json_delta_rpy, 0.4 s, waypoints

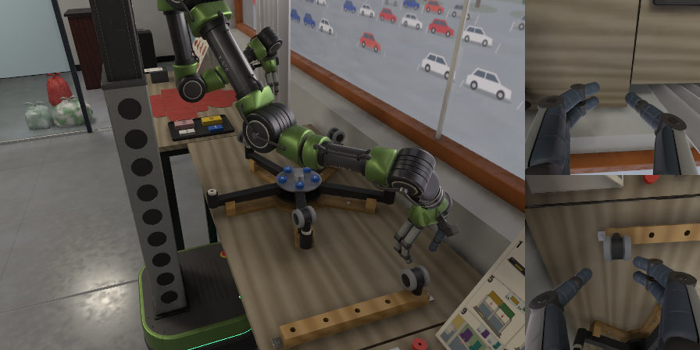R 459 -678 133, 0 2 -100, -100 -2 0, 58, tips 0 -38 145, 12 37 147, -12 37 146. L 448 299 223, 11 4 -99, 10 99 6, 36, tips 0 27 145, 12 -26 146, -12 -27 147. Base. Camera -83 -1220 740, 26 83 -50, 95 -32 -3

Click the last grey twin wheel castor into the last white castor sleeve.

{"right": {"position": {"x": -8.6, "y": -19.9, "z": -4.7}, "rotation": {"roll": -0.7, "pitch": 0.0, "yaw": -2.4}, "thumb": {"thumb_x": 0.0, "thumb_y": 0.4, "thumb_z": 0.1}, "index": {"index_x": 0.0, "index_y": 0.1, "index_z": 0.1}, "middle": {"middle_x": 0.0, "middle_y": 0.1, "middle_z": 0.1}}, "left": {"position": {"x": 0.1, "y": 0.2, "z": -0.1}, "rotation": {"roll": -0.1, "pitch": 0.0, "yaw": 0.0}, "thumb": {"thumb_x": 0.0, "thumb_y": -0.2, "thumb_z": -0.1}, "index": {"index_x": 0.0, "index_y": -0.1, "index_z": -0.1}, "middle": {"middle_x": 0.0, "middle_y": -0.5, "middle_z": -0.1}}, "base": {"forward": -0.1, "left": -0.1, "turn_left": 0.0}}
